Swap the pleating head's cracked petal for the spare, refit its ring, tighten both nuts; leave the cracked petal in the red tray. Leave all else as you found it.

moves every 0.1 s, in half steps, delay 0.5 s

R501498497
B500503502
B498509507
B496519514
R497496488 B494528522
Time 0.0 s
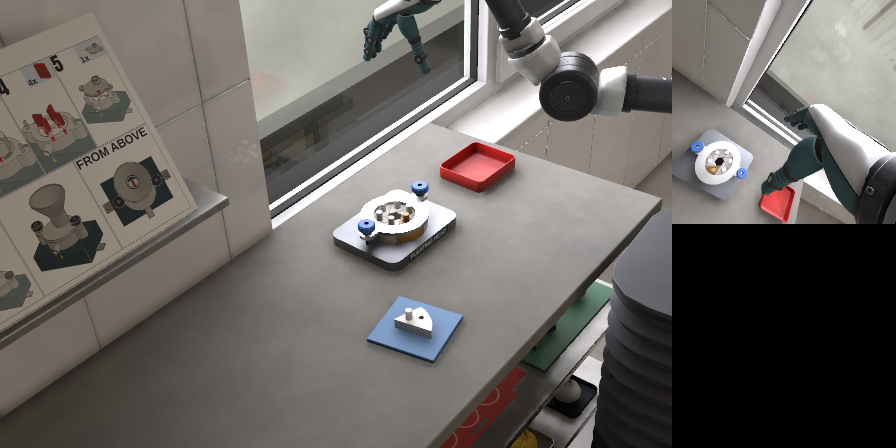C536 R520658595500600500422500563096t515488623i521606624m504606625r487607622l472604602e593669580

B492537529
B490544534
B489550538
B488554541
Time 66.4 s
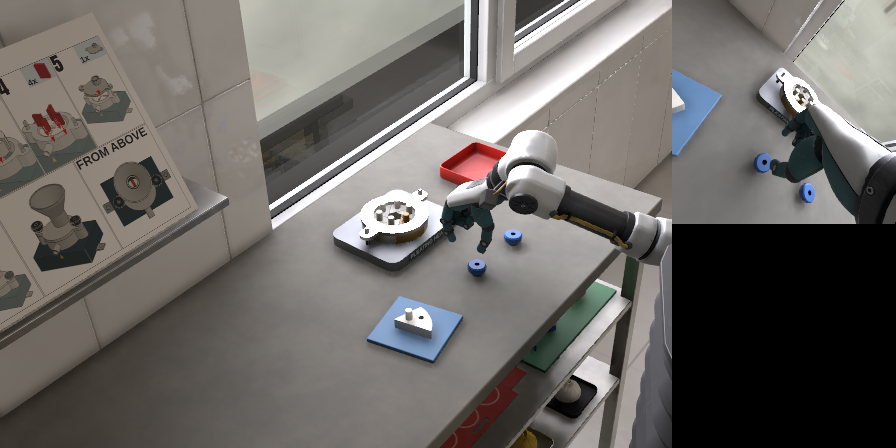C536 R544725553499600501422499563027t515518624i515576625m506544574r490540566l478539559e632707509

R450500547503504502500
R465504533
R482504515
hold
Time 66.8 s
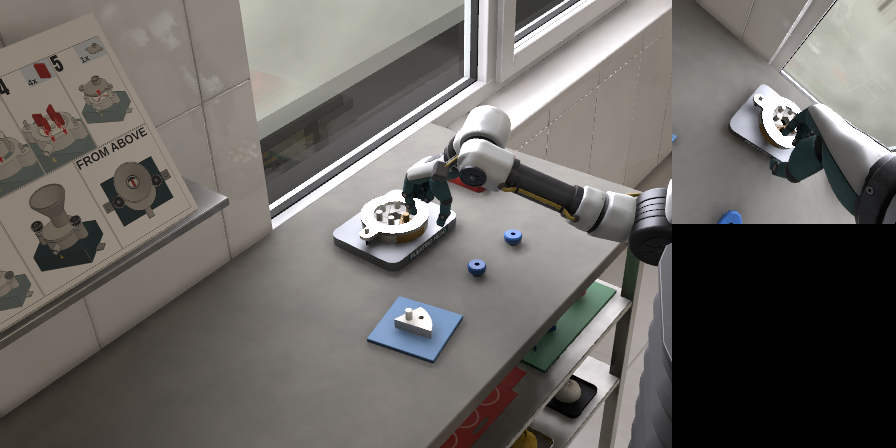C536 R528721569498600502425498566027t515518624i515576625m506544574r490540566l478539559e615700519

hold
hold
hold
hold
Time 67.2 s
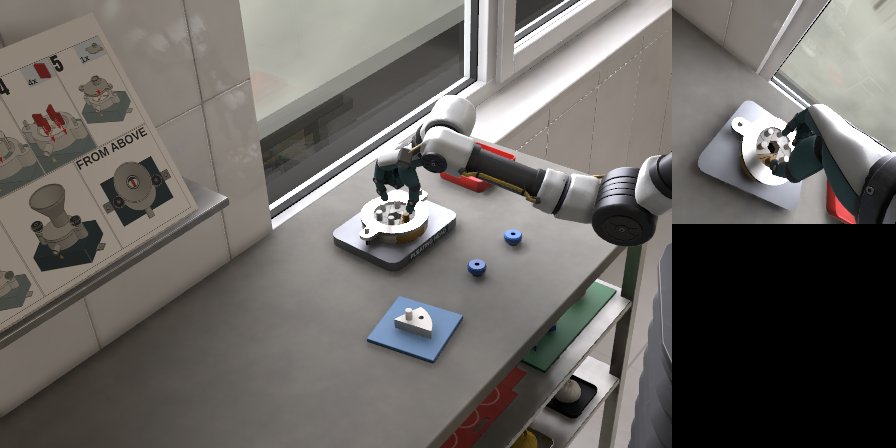C536 R517721579497600503427496568027t515518624i515576625m506544574r490540566l478539559e603693522

hold
R502496497
hold
hold
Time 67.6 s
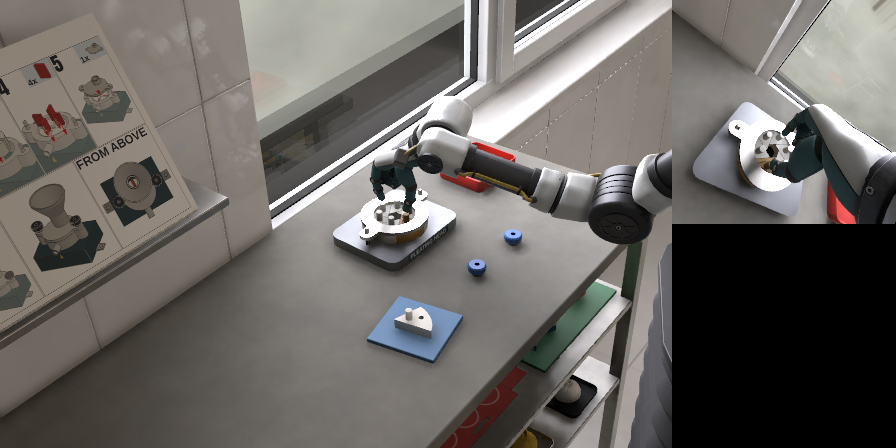C536 R516721580497600503427496568027t515518624i515576625m506544574r490540566l478539559e603693523

hold
Rt500498501i500503500m500500501
Rt500486501i501517498m499503511r500499505l501500501
Rt500467497i503536492m498527535r498509529l501500516
Rt500456487i505544485m497564538r495545548l497521541
Rt500462482i505532486m499578520r496582534l492563538
Rt499478485i503519488m500555500r497574510l489583506
Rt500491491m500527493r502541492l491562484
Ri501504497m500510495r502518491l498528480
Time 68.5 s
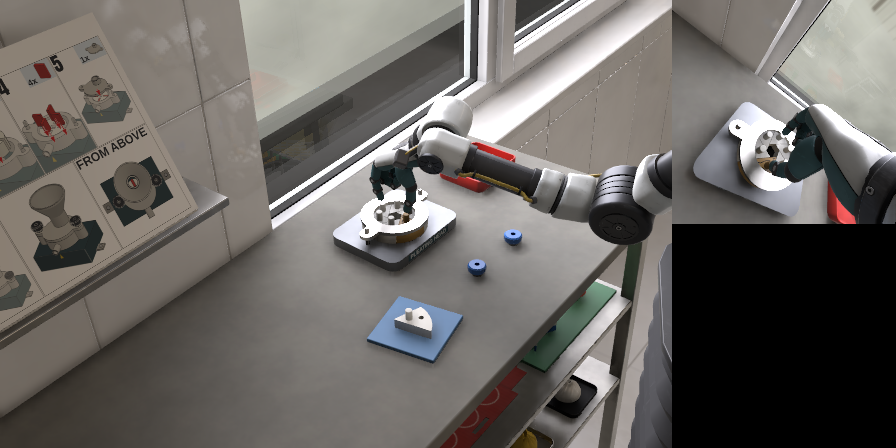C536 R516721580497600503427496568034t514514625i515582625m506544577r490540567l479539560e603693522

hold
R502506497t501502502i500499501m500499501r501503499l503500500
R503524499t500509507i500494504m500495503
R503540499499500502500t500504503i500497502m500499500
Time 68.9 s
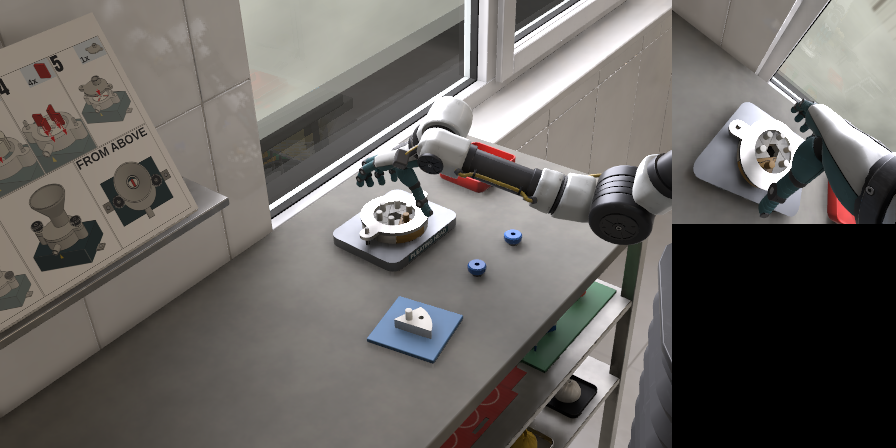C536 R516721580497600503427496568096t514467609i520626610m504620613r485612614l471597604e603693522

R503540499t500512508i500492505m500497501
R501536498t500501501i500500501m500500501
R501532498t500509506i500496503m500496503
R502522497t500492495i500504498m500502500
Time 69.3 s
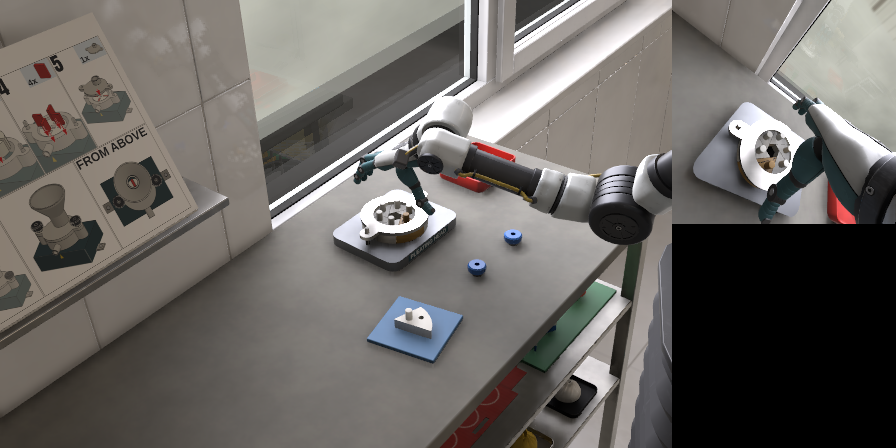C536 R516722580497600503427496568096t515464607i521630607m504629609r487629605l470623586e603693522

R502510497
Rt500493494
Rt500496496
Rt501500500i500495504m500495504r500496504l501495505
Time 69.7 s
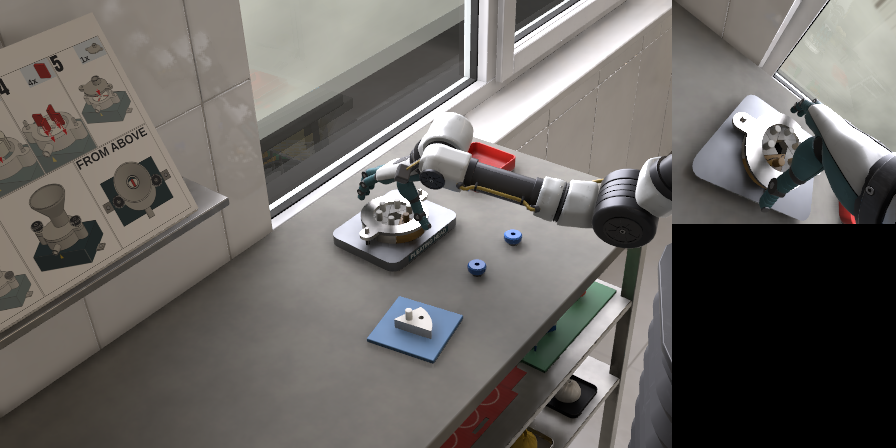C536 R516730580496600503427496568096t515474614i521623612m504626611r487628607l470623586e604694521

Rt501500500
Ri500495504m500495504r500496504l501496504
Rt500499499i500495504m500495504r500495504l501497503
Ri500499500m500495504r500495504
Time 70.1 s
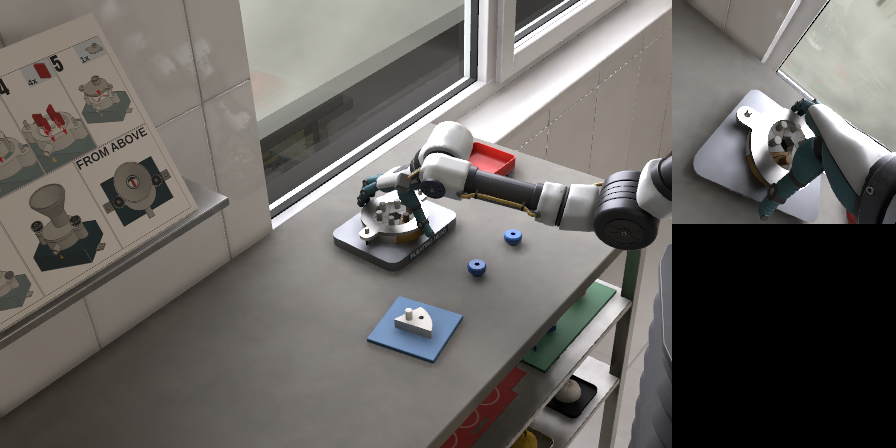C536 R516734580496600503427496568096t515466609i521627610m504627611r487628607l470623586e604694521

Rm500495504r500494504l500497503
Rt500505504i500495503m500498500r500494504l500496504
Rt500515510i500489506m500495500
Rt500525514i499483508m500491501
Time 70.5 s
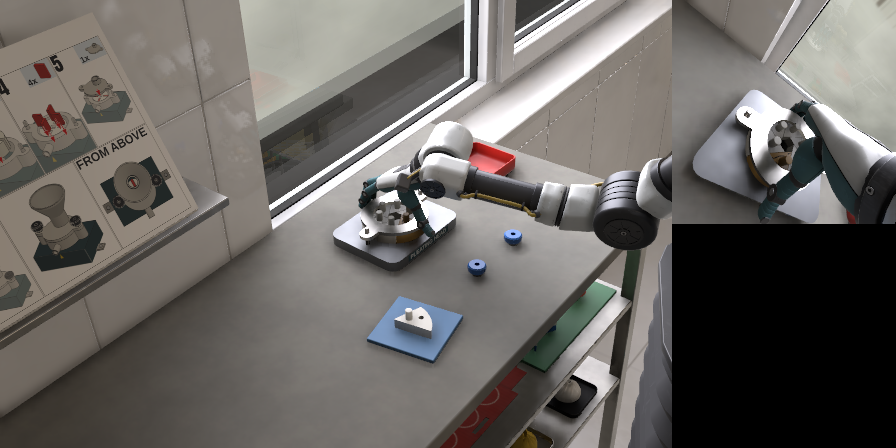C536 R516733580496600503427495568096t515465607i521623613m504622615r487624610l471618591e604694521

Rt501526513i499482507r500494502
Rt501526511i499480507m500488503r501494502l500498502
Rt500524510i499478508m501487504r501493502l500497502
Ri499477508m501486504
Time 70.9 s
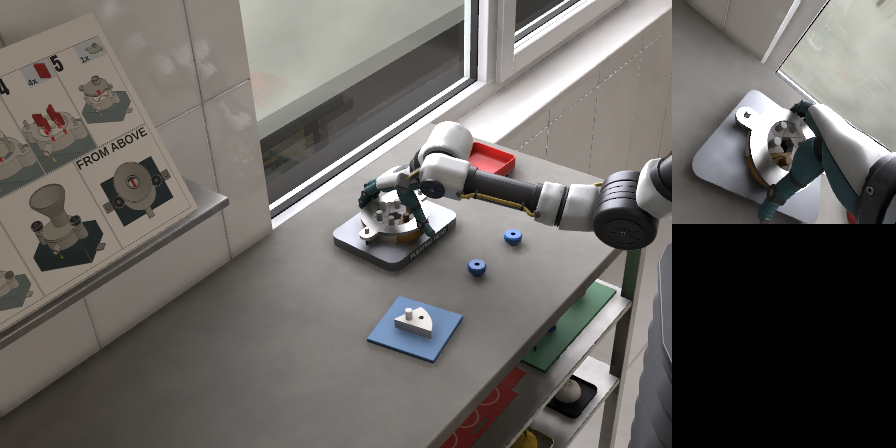C536 R516733580496600503427495568096t515465607i521621614m504619618r487617616l472614595e604694521

hold
hold
Rt501527508i499480507m500490502r500497501
R503498495
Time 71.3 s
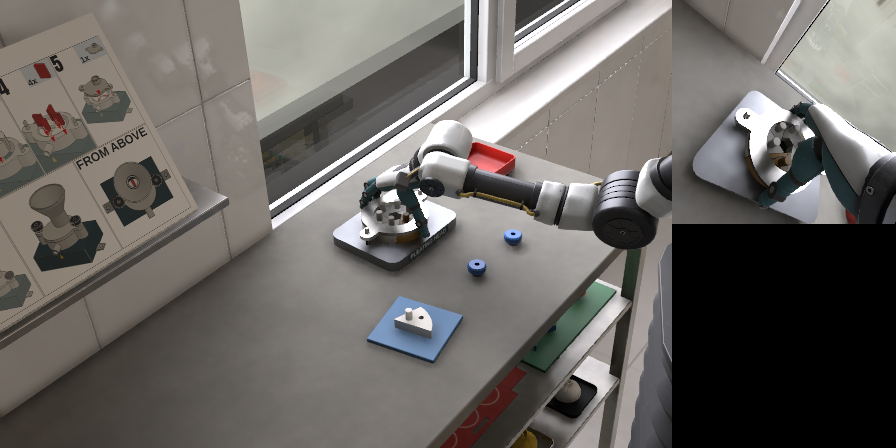C536 R516733580496600502427496568096t516476616i521619616m503618618r487615617l472612597e604694521

R502494497498502496500
R502490497
R502486497
R501484498500500500500
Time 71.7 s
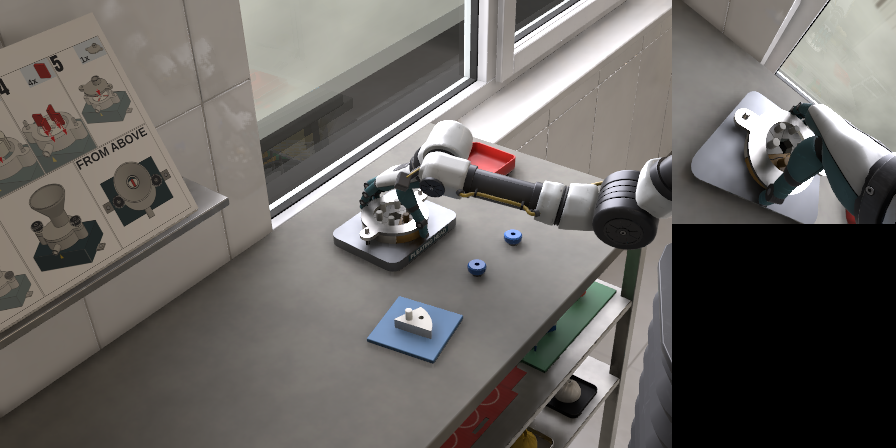C536 R516733581496600503426495568096t515477617i521617617m504616619r487613617l472609599e604694521

R501482498
R501478498
R501476498500500500500
R501476498
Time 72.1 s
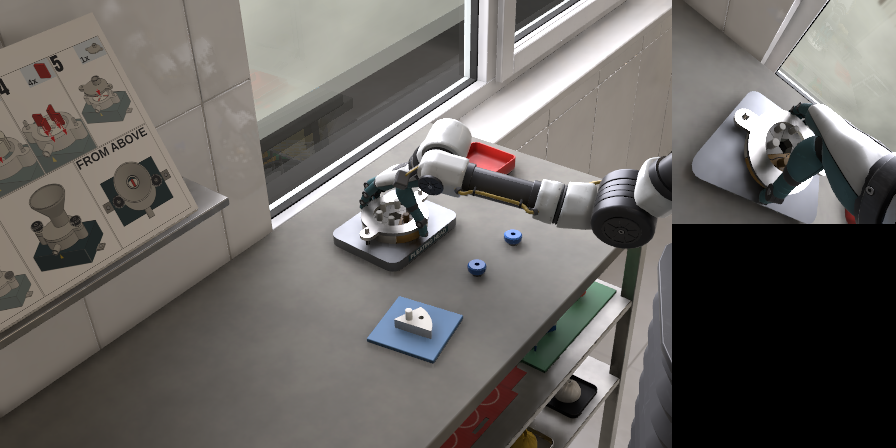C536 R516733581497600502427497568096t515478618i521618617m504617619r487614617l472609599e603694521

R500476500498500499500
R500474500498500499500
R500474500
R502478497501500498500t501527506i499476508m501485505l500495504
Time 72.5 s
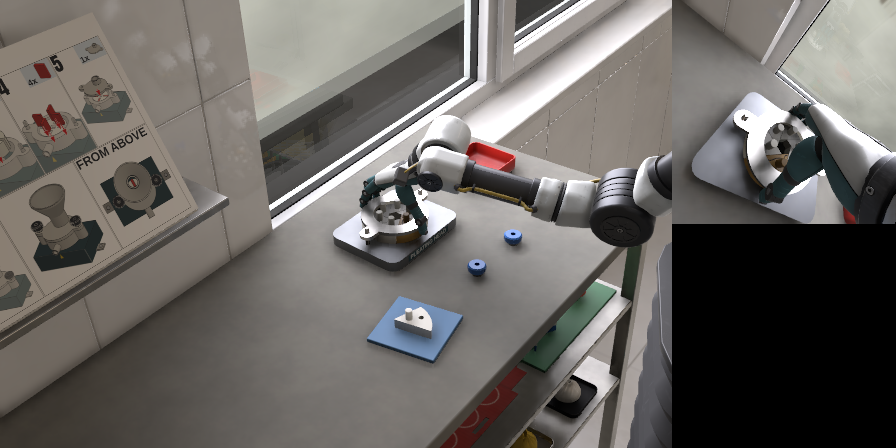C536 R516731581497600501426498568096t516479618i521617617m504616619r487613617l472609599e603694522

R503482495499500497500t501522502l500494504
R503486495t500518500i499479506m500487504l500494504
R504488493500500500500t499518499i499478505m500487503l500496503
Ri499477506m500486503l500497502
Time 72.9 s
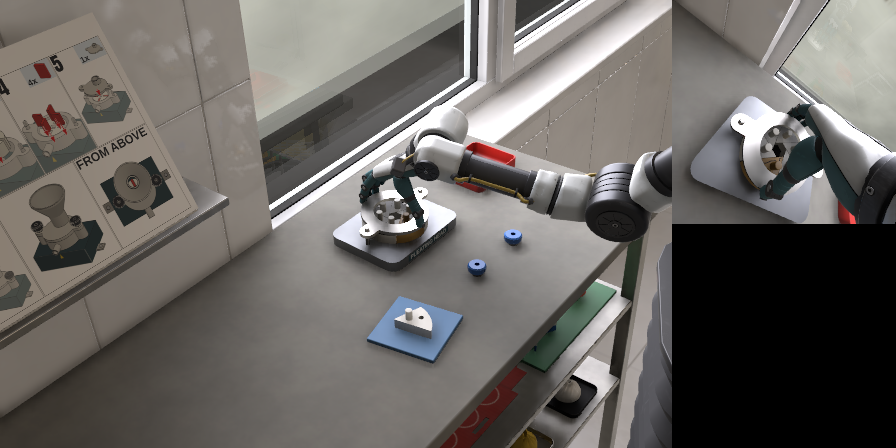C536 R515727581499600499426500567096t516489622i521611620m504613620r487611618l472609599e602692523

R502494497t499519500
Rt499524502i499469502m501478500l501493503
R503504499t499524501i500480497m501484498l501490504
Rt499522500i500489496
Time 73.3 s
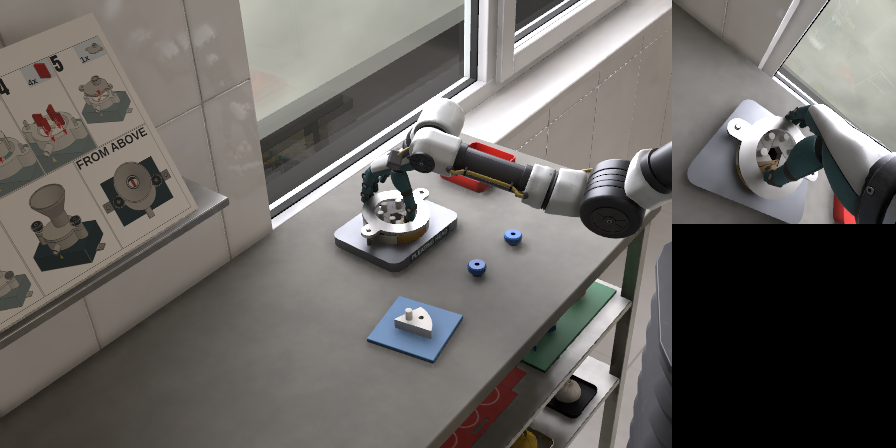C536 R515726582501600498426502568091t517502625i521607623m503608624r487610618l472603603e600691524

Rt499520499m500496500
Ri500501500
hold
hold
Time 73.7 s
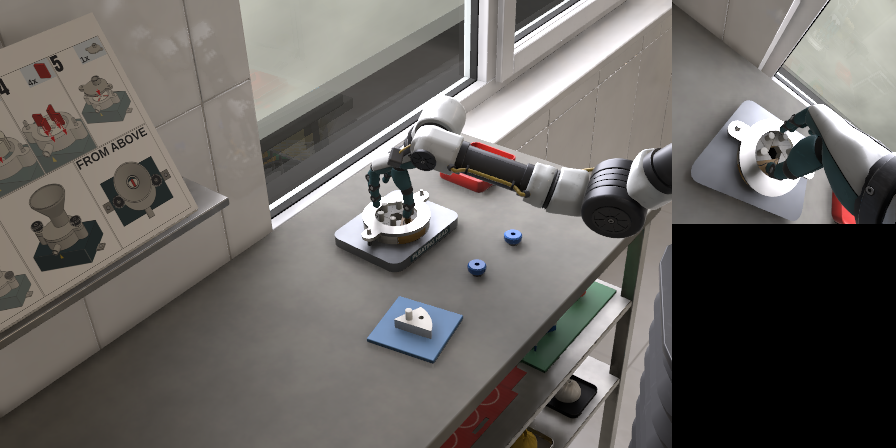C536 R515724581501600498426502568055t518514626i520578628m504589625r487610618l472596606e600690524

hold
hold
hold
hold
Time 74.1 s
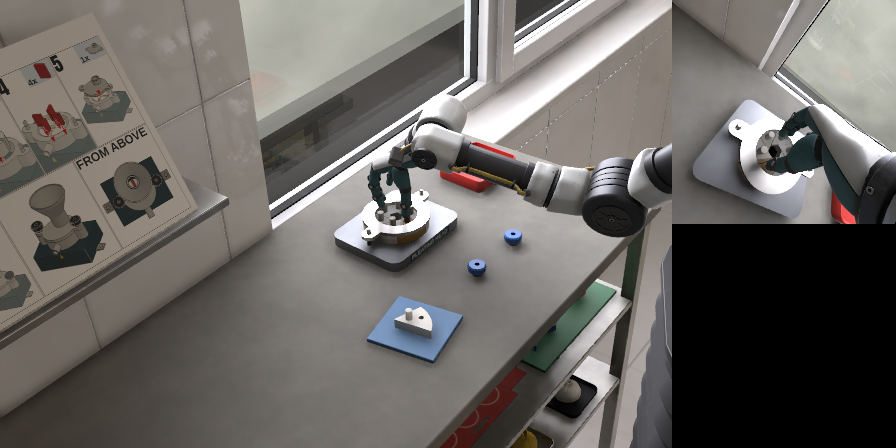C536 R516724581501600497426502568046t518517628i520572625m504582625r487610618l473590609e600690524

hold
hold
hold
hold
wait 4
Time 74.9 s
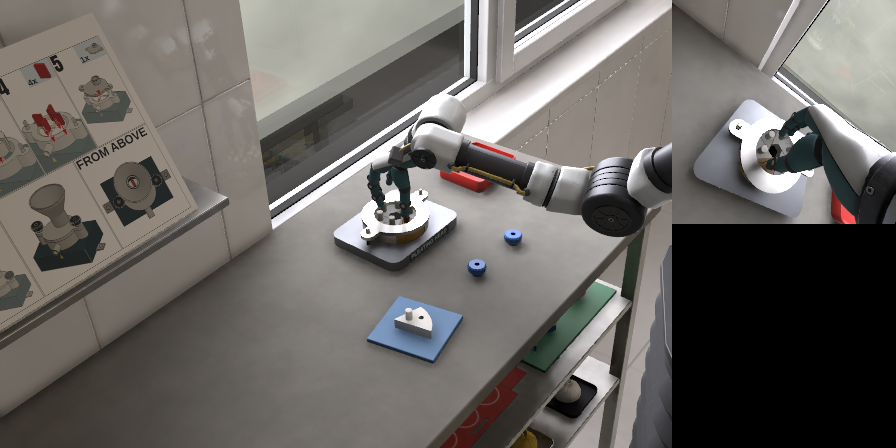C536 R515724581501600497426502568045t518518628i520573625m504583625r487610618l473590609e599690524

hold
hold
hold
hold
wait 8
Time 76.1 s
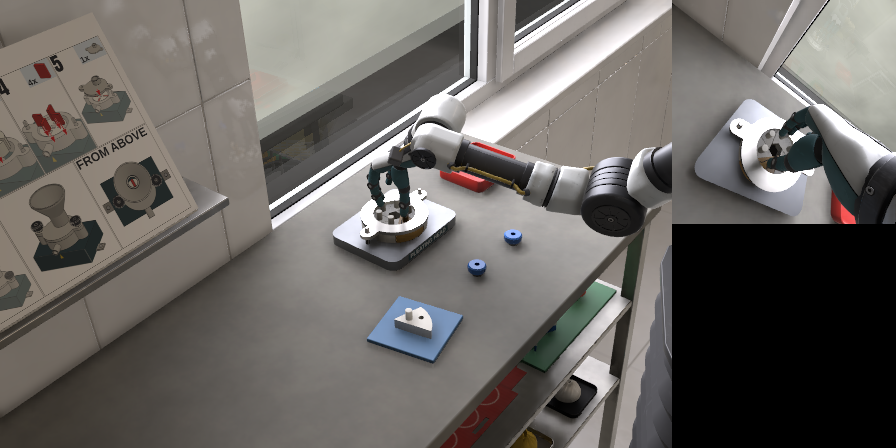C536 R515724581501600497426502568045t518519628i520573625m504585625r487610618l473590609e599690524

hold
hold
hold
hold
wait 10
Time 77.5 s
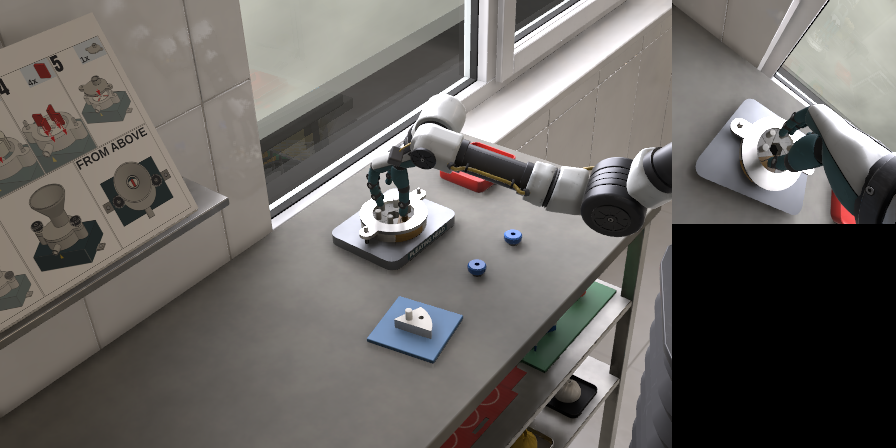C536 R515724581501600498426502568044t518521628i520573625m504586625r487610618l473590609e600690524

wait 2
R498502499
R501496498t499498500i500512500m500506499r500504498l499508497
R505496491507500504500t498470496i500535495m500522495r500511494l498522488
R511496485511500509500t498449485i501549486m500534489r500512493l498529480
R511498485509500508500t496451482i500536487m500532487r500511492
Rt496472485i500520489r500508494l500510491
Rt500490492m500508495l500504495
hold
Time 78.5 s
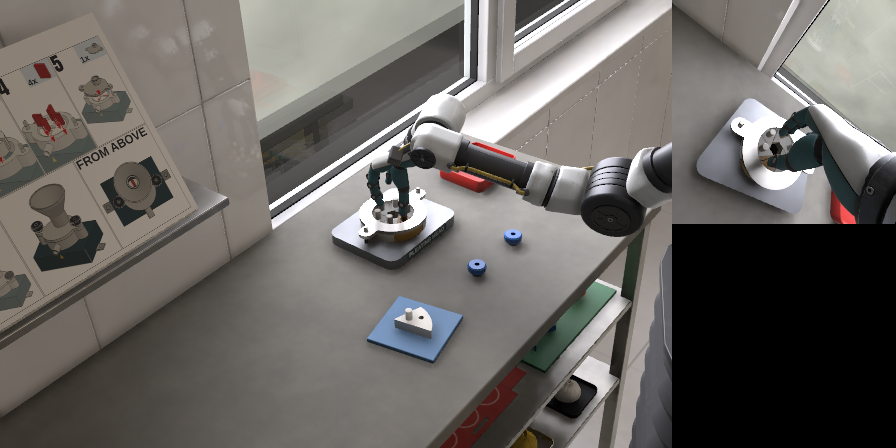C536 R515724581501600498426502568045t517522628i520576625m504588625r487611618l472592608e600690524

hold
hold
Rl499503497
R502494497
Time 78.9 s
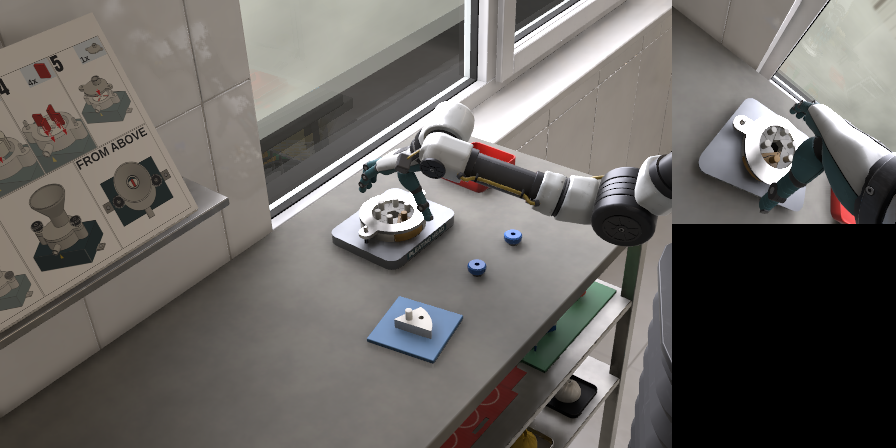C536 R517724580497600503427496568096t513469612i521623612m503625612r487625609l470621589e604694522

R501498498
R498510503
R495524509
R494530506502498501500
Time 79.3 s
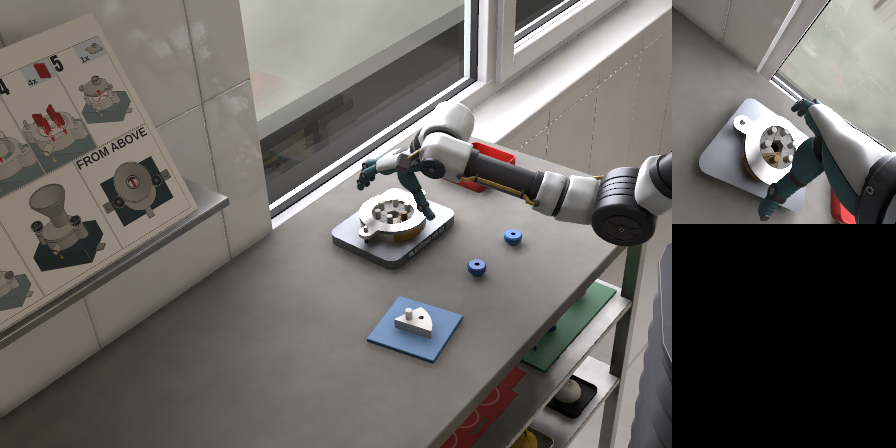C536 R516724580497600503427496568096t515467609i521626610m503627611r487628607l471620589e604693522

R496530502
R500528500
R503524499
R502514497
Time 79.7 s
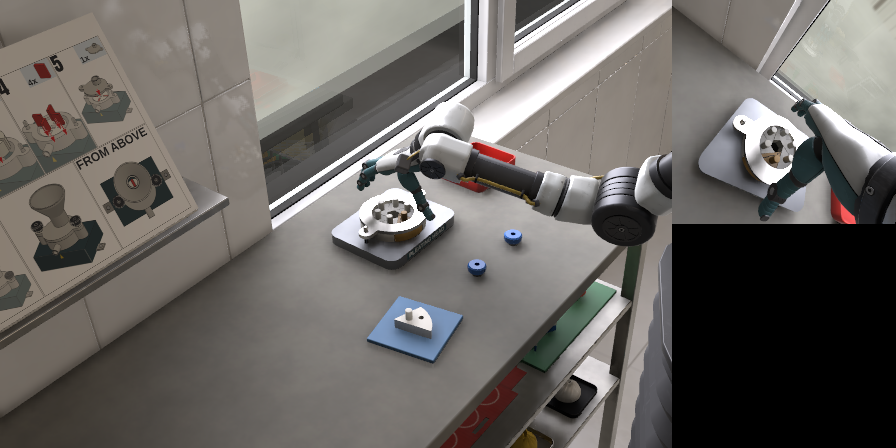C536 R516725580497600503427496568096t515467609i521626610m503627611r487628607l470623586e603693522

hold
hold
Ri500495504m501496504r500495504l502495505
hold
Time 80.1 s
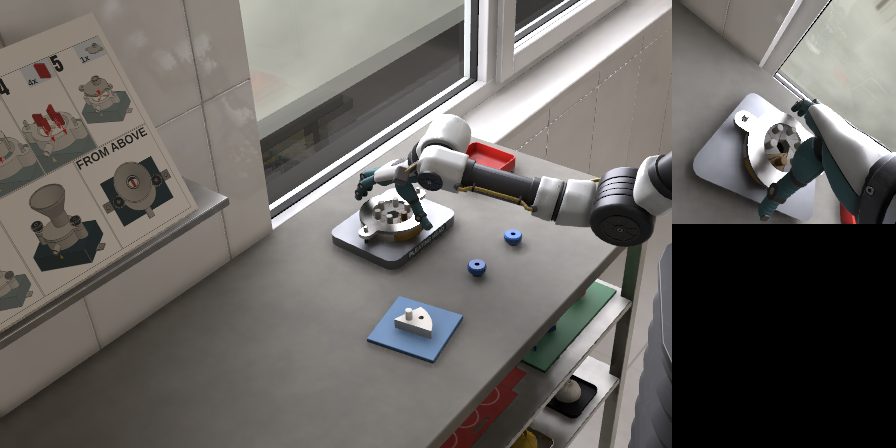C536 R515731582497600503426495567096t515467609i521626610m503627611r487628607l470623586e603693522

Ri500495504m500495504r500495504l501496504
Ri500495504m500495504r500495504l500498503
Ri500501500m500495504r500495504l500497503
Rm500495504r500495504l501496504
